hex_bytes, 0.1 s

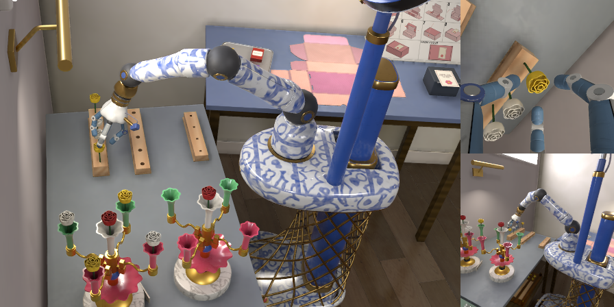R -287 1343 1485, -36 91 -19, -84 -41 -35, 51, tips 0 -34 147, 29 17 147, -29 17 147. Base. Camera 1489, 7 68 73, 100 -10 0

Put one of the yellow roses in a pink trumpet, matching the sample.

7FC80286F800800800A3E800800800800800800800800800800800800
